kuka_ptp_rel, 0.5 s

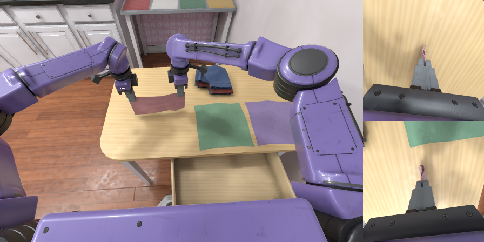R joints 107 9 64 69 -38 -90 -14, 571 -22 941, 0 0 -100, -100 -6 0, 2. L joints 101 40 76 89 68 100 111, 554 186 941, 0 0 -100, 100 7 0, 3. Torso joints 731. Base. Head -3 58. Camera 119 -4 1433, 53 -3 -85, -5 -100 0

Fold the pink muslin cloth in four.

R: PTP_REL {A1 2.25, A2 4.07, A3 -3.08, A4 14.79, A5 -12.32, A6 12.01, A7 8.36}
R: GRIP(1.2)
L: PTP_REL {A1 -2.31, A2 5.23, A3 -0.53, A4 10.88, A5 -6.05, A6 -7.61, A7 8.24}
L: GRIP(2.0)
